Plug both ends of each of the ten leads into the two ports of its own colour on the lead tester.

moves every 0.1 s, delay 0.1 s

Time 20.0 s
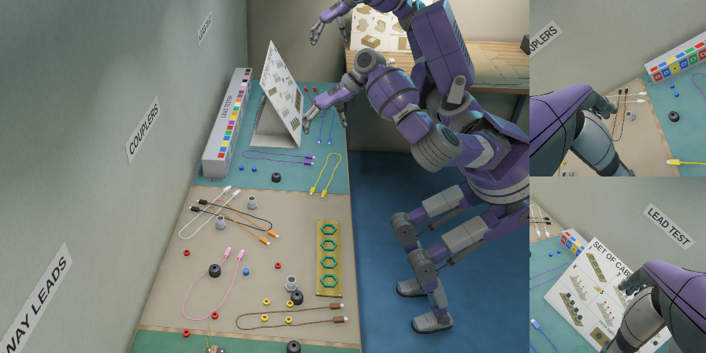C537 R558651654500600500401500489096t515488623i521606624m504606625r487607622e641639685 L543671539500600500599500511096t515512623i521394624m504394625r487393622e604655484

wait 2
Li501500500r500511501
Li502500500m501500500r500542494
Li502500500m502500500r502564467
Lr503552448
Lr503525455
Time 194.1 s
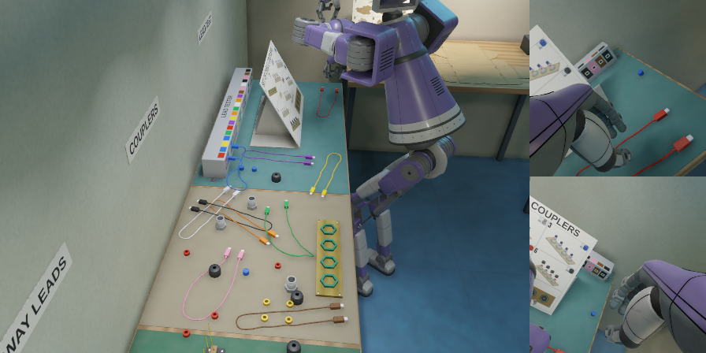C537 R566657735500600501402500519022t515528624i524565626m506566625r490540566e662623748 L578716719500600499598500480023t515472624i524434625m506434625r490460566e543656676

L513526531501495500500e534537506
L507523517501497500500e521527501
L503516506e510517498
L500508501e502509498
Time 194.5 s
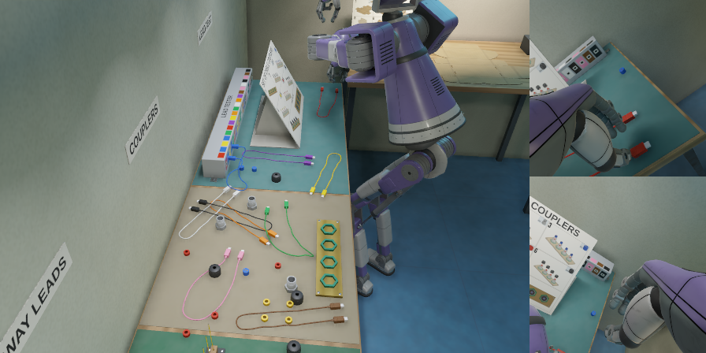C537 R566657735500600501402499519022t515528624i524565626m506566625r490540566e662623748 L583726730500600499599500487023t515472624i524434625m506434625r490460566e553668677

hold
L500501500
L500500500
hold
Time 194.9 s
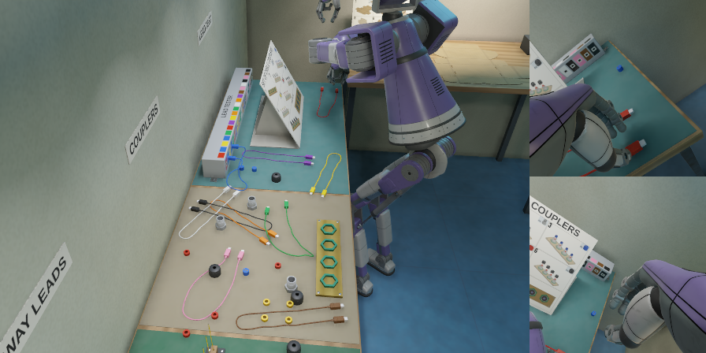C537 R566657735500600501402499519022t515528624i524565626m506566625r490540566e662623748 L583727730500600500599500487023t515472624i524434625m506434625r490460566e553669677

L499503500
L499507500e502509497
L499513500500499501500e504516495
L499517500e506519494
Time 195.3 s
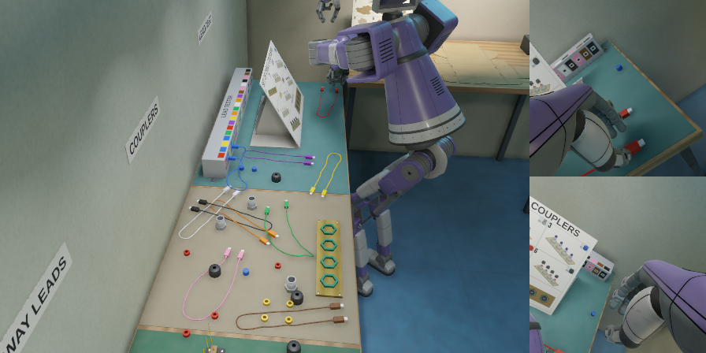C537 R566657735499600501402499519022t515528624i524565626m506566625r490540566e662623748 L582730730500600500599500487023t515472624i524434625m506434625r490460566e554672676

L499516501e505517494
L500513501e504513495
L500510500
L500506500
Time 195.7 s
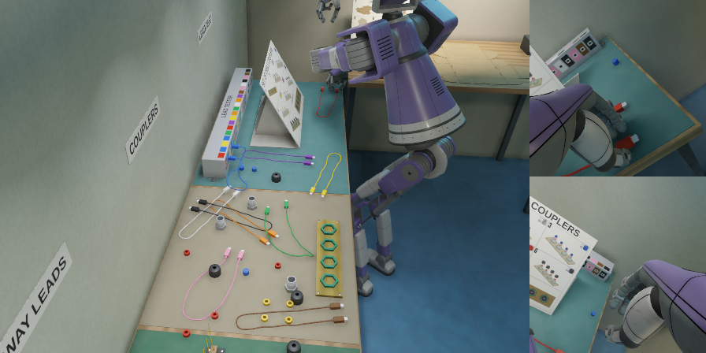C537 R566657735500600501402499519022t515528624i524565626m506566625r490540566e662623748 L582736730499600500599501488023t515472624i524434625m506434625r490460566e556678674

L500503500
hold
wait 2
Lt500495500i500505500m500505500
hold
